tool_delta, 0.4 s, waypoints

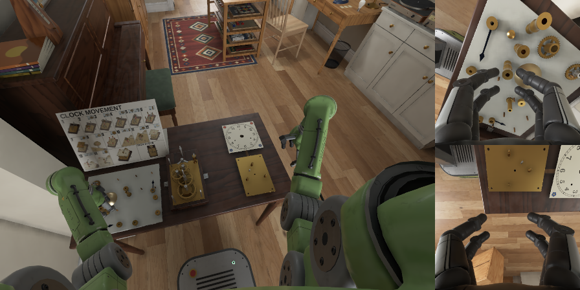R 303 650 403, 0 100 0, -22 0 98, 69, tips 18 -43 147, 18 42 147, -18 42 147, -18 -42 146. L -467 795 238, 0 100 0, -68 0 73, 28, tips 19 22 147, 18 -22 146, -18 -22 146, -18 22 146. Base. Camera 858, 0 82 57, 100 0 0

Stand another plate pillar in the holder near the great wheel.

R500500500500500500501t500500500i500500500m500500500r500500500 L499500500500500500490t500495500i500504500m500505500r500496500 B500500500
